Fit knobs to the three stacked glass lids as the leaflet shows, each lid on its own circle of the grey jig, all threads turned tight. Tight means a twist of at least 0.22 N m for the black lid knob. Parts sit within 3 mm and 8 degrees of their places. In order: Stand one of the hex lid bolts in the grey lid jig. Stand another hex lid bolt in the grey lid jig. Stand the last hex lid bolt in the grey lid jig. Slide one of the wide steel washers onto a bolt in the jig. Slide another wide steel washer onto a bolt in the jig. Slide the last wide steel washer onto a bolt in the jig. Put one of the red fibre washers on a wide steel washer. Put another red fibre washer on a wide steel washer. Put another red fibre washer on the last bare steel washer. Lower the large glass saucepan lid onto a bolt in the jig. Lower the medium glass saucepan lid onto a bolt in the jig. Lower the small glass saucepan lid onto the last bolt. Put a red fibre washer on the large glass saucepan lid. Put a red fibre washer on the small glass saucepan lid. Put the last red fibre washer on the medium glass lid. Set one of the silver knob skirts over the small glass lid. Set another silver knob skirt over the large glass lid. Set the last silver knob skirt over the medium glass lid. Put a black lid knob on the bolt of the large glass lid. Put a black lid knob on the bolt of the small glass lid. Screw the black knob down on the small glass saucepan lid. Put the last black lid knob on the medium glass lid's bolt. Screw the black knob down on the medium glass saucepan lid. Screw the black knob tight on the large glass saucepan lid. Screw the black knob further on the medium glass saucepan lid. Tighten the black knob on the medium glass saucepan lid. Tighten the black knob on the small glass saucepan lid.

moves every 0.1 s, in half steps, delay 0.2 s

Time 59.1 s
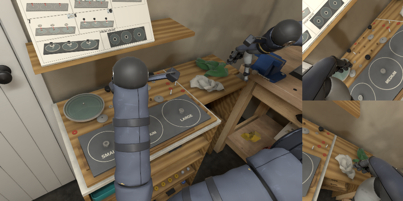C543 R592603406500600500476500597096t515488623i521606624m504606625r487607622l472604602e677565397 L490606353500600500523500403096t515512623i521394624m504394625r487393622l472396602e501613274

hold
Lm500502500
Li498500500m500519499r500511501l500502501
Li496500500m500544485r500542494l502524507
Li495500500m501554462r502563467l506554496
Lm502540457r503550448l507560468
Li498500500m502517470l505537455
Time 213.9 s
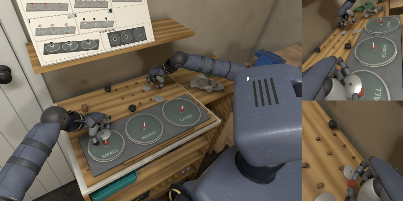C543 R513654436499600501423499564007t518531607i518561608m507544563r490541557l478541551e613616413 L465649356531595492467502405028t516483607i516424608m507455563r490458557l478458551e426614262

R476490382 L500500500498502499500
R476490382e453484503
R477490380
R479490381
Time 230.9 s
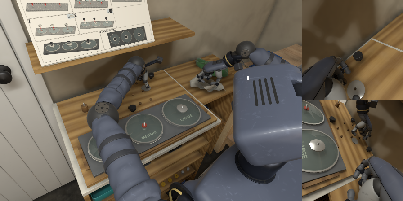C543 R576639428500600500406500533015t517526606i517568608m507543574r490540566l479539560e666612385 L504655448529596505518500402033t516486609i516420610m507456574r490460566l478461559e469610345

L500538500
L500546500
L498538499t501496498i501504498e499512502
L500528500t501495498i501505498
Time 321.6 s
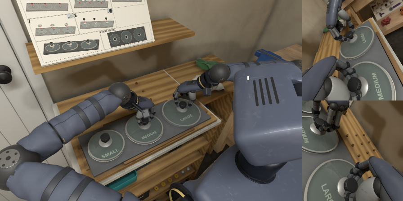C543 R545648402500600500417500556026t515526624i523567626m506567625r490541558l479541552e645598401 L502648376500600500419499441025t516474624i524434626m507433626r490459557l478459552e432603302

R500500500500602500500e398454531 L500500500500608500500
R500500500500596500500t501507499i500496499m500497499 L502500501500604500500t499492498i499504499m500505498r500499500
R500500500501560498500t500502500i500499500m500499500 L502500501498566499500t500498500i500501500m500501500r501500500
R500500500501522498500t500499500i500501500m500501500 L502500501497526501500t500501500i500499500m500499500
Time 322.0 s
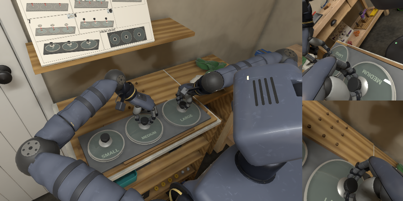C543 R545648402499600500474500597027t515525624i524567626m506567625r490542557l478541551e627589407 L502648376500600501401500512026t516474624i524434626m507433626r490458556l478459551e438611316

Rt501498500i500503500m500502500 Lt499502500i500498500m500497500r500501500
Rt501497500i500504500m500504500 Lt499503500i500496500m500496500
Lt499504500i500494500m500495500l500500501
Ri500503500r500500502l500499502 Lt499503500i500496500m500497500r500501502l501502503
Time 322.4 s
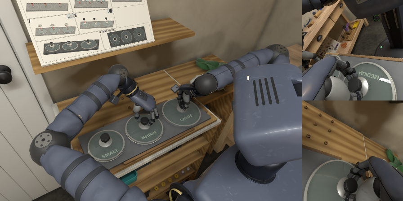C543 R545648402500600500484499599032t514523624i524570626m506570625r490542557l478541551e623588407 L502648376500600500403500523031t517477625i524431626m507430626r490459556l478459551e440611319

Rr501498503l501498503 Lt499501500r500501506l501502505
Rr500499506l500498505 Lr500501505l500501503
Rr500500504l500499503 Li499500500l500500502
Rr500499503 Lr500500502l500500502
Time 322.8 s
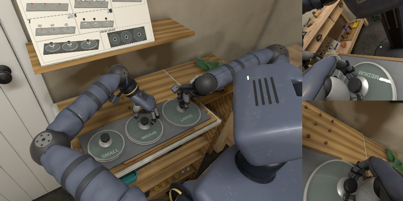C543 R545648402500600500484500599036t515521624i524572626m506572625r490540560l479539554e623588407 L502648377500600500403500523037t516479625i524427626m507427626r490460561l479461555e440611319

R500500500500484500500r500500502l501500502 L500494500r500500502
R500500500498444499500r500500502 L500480500r500500502l500500502
R501500498498410499500r500500502e603534476 L502468501500498500500r500500502l500500502
R503500499499398502500r500500502l500500502 L504464502497492501500r500500502
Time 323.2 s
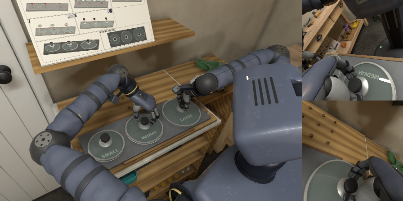C543 R544648402501600500466501594036t515521624i524572626m506572625r490540564l479539557e629590406 L501647377500600500403500523037t516479625i523427626m507427626r490460564l478461557e440611319

R503498499501400503500 L505466504493482501500
R500498500501406503500 L506480511484466502500l501500501
R497500501499410502500 L511492520476448500500t499493500i500507500m500507500e505482504
R499500502499414502500 L515500526469434497500t499487500i500513500m500513500e501484498
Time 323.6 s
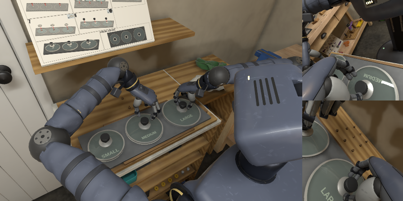C543 R545648402501600500412501548036t515521624i524572626m506572625r490540566l479539559e646599400 L503640377499600494400500509037t516479625i523427626m507427626r490460566l479461559e441607320

R500498500499414502500 L516502529466426493500t500487500i500513500m500513500e499490497
R500498500499414502500 L517502530466424487500t501493498i500504498m499503498e493500490
R497500501500412500500 L517504530468424484500t500497499i500503499m499503499e489502484
R497502501500404500500 L520512533470424478500t500492498i500505499m500505499l500500499e487508481
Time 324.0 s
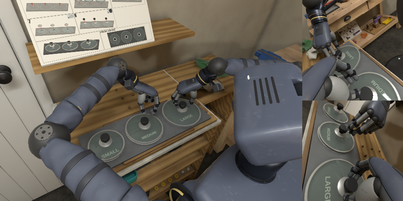C543 R545648402500600500401500487036t515521624i524572626m506572625r490540566l479539559e647601400 L507640383513595472409500458011t515466625i523440625m507440625r490460566l479461560e441605319

R500500500500396500500 L522518538474424475500t501484495i499510498m500510497r500500497l500500497e487508481
R500500500500392500500 L530526546477424472500t500501501i500500501m500500501r500500501l500501500e487510481
R498500499498400499500 L540534553484428471500r500500501l500500501e494512493
R498500499498438499500 L550540560489444475500m500496502e512508518
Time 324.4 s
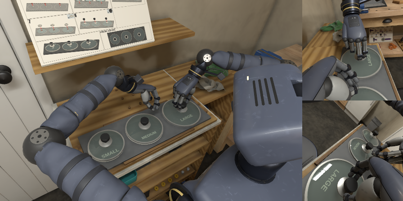C543 R545648402500600501436500423036t515521624i524572626m506572625r490540566l479539559e634603407 L513643391546583470446500416000t516457622i523446624m506446623r490460564l479461558e439606316

L554542561495462482500i500499500
L543538550500478491500
Rt500505500i500494500m501495500 L528536530
L513528515500498500500
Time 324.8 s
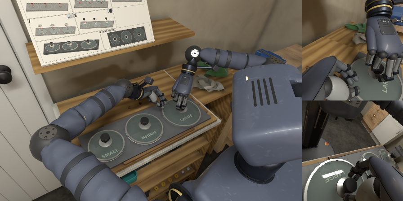C543 R545648402500600500459500409036t515521624i524572626m506572625r490540566l479539559e627603410 L524651403565574482474500403008t515465625i524442625m506442625r490460566l479461559e442609322

Rt500505500i500494500m500495500 L504520506
Rt500501500i500498500m500499500 L502512501
Rt501513497i499494498m499495498r500500499l500500499 L503510499m500498501
Rt503524492i498488496m499489495r500500497l501500497
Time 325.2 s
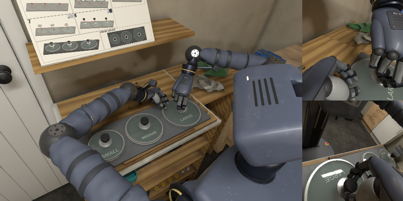C543 R545648402500600500459500409028t514524625i524567626m506568626r490540566l479539559e627603410 L526655406565574483475500403007t515465625i523442625m506444624r490460566l479461559e444611324

R500500500t504531488i498485495m499486494 Lm500497502
R500500500500510500500r500500497l501501497 Lm500496503
R498498499500544500500t503530489i498485495m500485494r500500497 Lm500495503
R500498500500576500500r500500497l500500498e563494476
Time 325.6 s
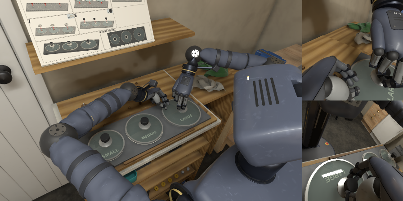C543 R545648402500600500458500409024t515527624i524566625m506567625r490540563l479539556e627603410 L526655406565574484475500403007t515465625i523442625m506444624r490460566l479461559e444611324

R500500500502592501500r500500497l500500498 Lm500494503
R500498500501588503500 Lm500493503
R499498502499566502500t505530489r500501497l500501498
R499498502499544502500 Lm500493504
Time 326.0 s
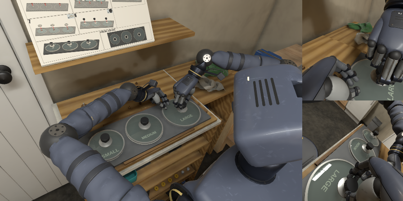C543 R545648402500600500413501450024t513527624i525565625m507567625r490540560l479540553e642602404 L526655406565574484475500403007t515465625i523442625m506443624r490460566l479461559e444611324

R499498502500532500500 Lm500493504
R499498502500530500500t506530489r500501499l500501499e513490490
R499498502500530500500 Lm500492504
R499498502500532500500 L501510498
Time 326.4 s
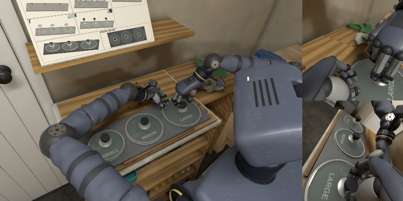C543 R545648402500600500403500476024t513527624i525565625m507567625r490541557l478541552e646602401 L526655406565574484475500403007t515465625i523442625m506443625r490460566l479461559e444611324

R499500502500540500500r499501499
R499498502500548500500
R499498502500542500500
R499498502499528502500 Lm500492504
